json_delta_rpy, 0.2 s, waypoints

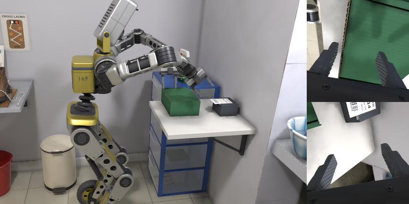R 589 -126 182, 70 1 -72, 72 1 70, 76. L 441 87 130, 2 -28 -96, 100 -1 2, 65. Base. Camera -43 -1597 722, 21 90 -37, 98 -21 5

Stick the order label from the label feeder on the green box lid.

{"right": {"position": {"x": 32.6, "y": 33.2, "z": -16.8}, "rotation": {"roll": 0.1, "pitch": -0.1, "yaw": 0.1}}, "left": {"position": {"x": 9.1, "y": 15.9, "z": 0.1}, "rotation": {"roll": -8.6, "pitch": 0.4, "yaw": -0.1}, "grip": 0.55}, "base": {"forward": -0.1, "left": 0.0, "turn_left": 0.0}}
